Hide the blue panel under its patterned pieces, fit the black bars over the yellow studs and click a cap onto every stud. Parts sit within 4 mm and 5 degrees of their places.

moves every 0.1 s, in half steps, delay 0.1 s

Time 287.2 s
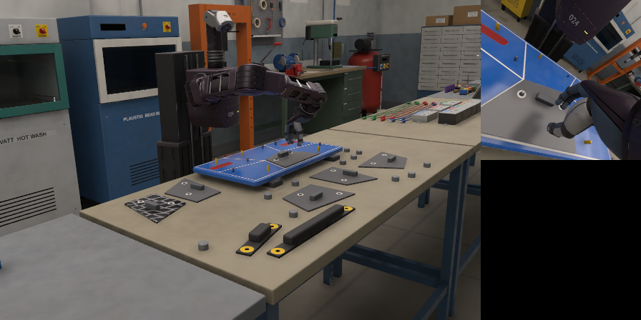C515 R546590647501600500449501586034t513516605i520562605m505563605r492533554l482533550e505529597

R565500457500560500500e494502495
R565500457500560500500r500500501
R566500456498558499500
R565502457498558499500e501520496
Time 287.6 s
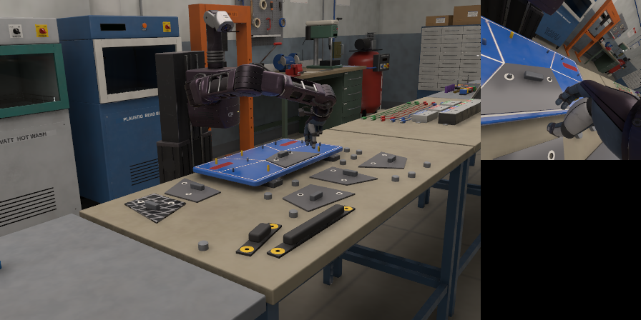C515 R559590637500600500489500599034t513516605i520562605m505563605r492534555l482533550e504529596

R565506457498560499500
R565510457500560500500
R565516457500558500500
R564522459498556499500
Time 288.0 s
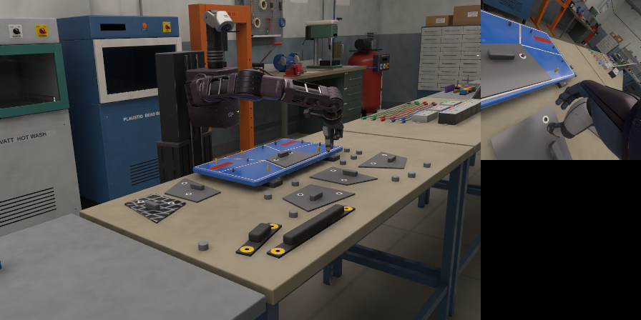C515 R573591628500600500531500595034t513516605i520562605m505563605r492534556l482533550e505533596

R557524464498552499500
R545522472498542499500
R528516481498528499500
R512508494
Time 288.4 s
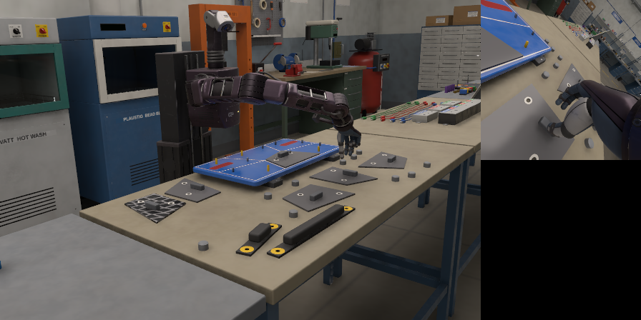C515 R585596620499600500563500578034t513516605i520562605m505563605r492534556l482533550e508536598

R502500501
hold
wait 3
R497498503
hold
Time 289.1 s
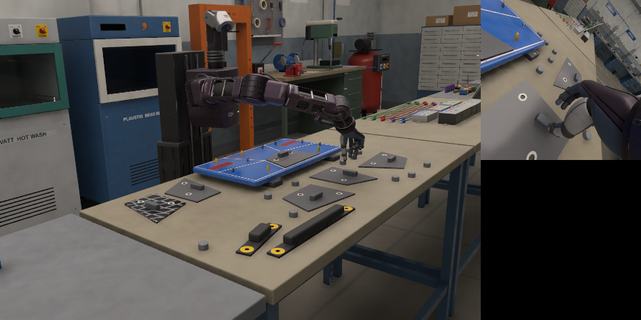C515 R586597619500600500567500574034t513516605i520562605m505563605r492534556l482533550e509537598

hold
hold
R499518504t500503500i500499500m500498500
R499536504t500508499i500496500m500496499r500500499l500500499
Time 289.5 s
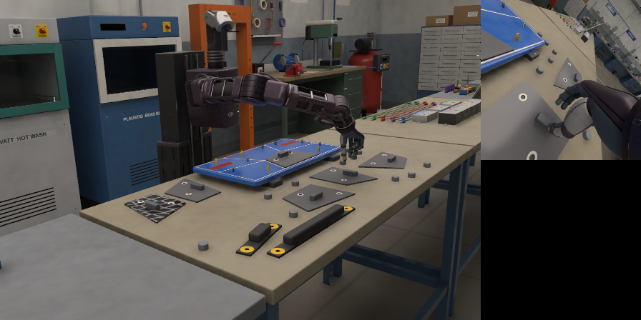C515 R586597619500600500567500574034t513516605i520562605m505563605r492534556l482533550e509536598

R500552503t500503500i500499500m500498500r499500500l501500500
R499554502t500507499i500496500m500496499r500500499l500500499
R499546502t500499500i500499500m500499500r500500501l500500501
R499532502t500503500i500495500m500495500
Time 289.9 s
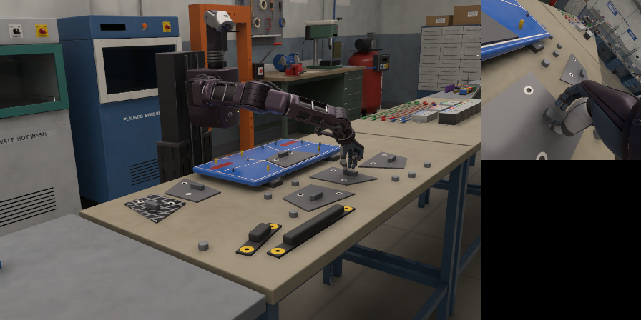C515 R586609619500600500567500575023t513523604i520558605m505558605r492534555l482533549e510544599

R499516502t500503500i500495500
Ri500495500m500496500
Rt500503500i500495500m500495500
Rt500498500i500495500
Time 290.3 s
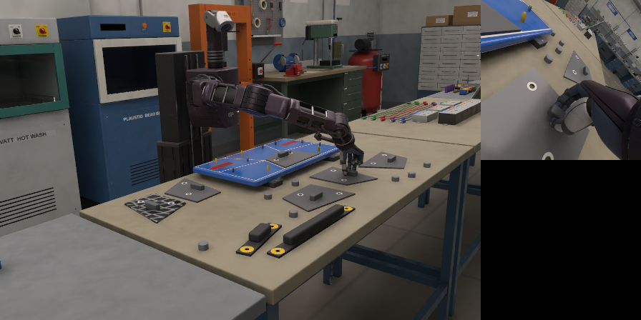C515 R586611619500600500567500575017t513524604i520554605m505554605r492534556l482533550e510545599

R500502503500500500500i500498500m500498500
Rt500505499i499498499r500500499l500500499
Rt501513497i499498499m500497498r500500497l501500498
R497498503t501516495i499496498m500496497
